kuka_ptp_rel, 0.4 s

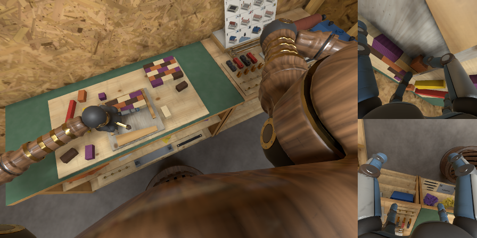R joints 34 74 90 119 104 97 -35, 70 -747 228, -1 0 -100, 46 89 0, 195, tips 0 -110 179, 109 0 179, 0 109 179, -109 0 179. L joints 62 61 -118 129 26 -85 79, 551 179 67, 42 3 -91, -91 -6 -42, 48, tips 0 34 179, 143 0 160, 0 -34 179, -142 0 161. Torso joints 430. Base. Camera 92 -24 837, 39 -15 -91, -37 -93 0

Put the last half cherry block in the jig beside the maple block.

L: PTP_REL {A1 0.22, A2 -0.03, A3 -0.06, A4 -0.20, A5 -0.32, A6 0.54, A7 -0.09}
L: GRIP(48.0)
L: SET_thumb({thumb_x 0.0, thumb_y 0.4, thumb_z -0.9})
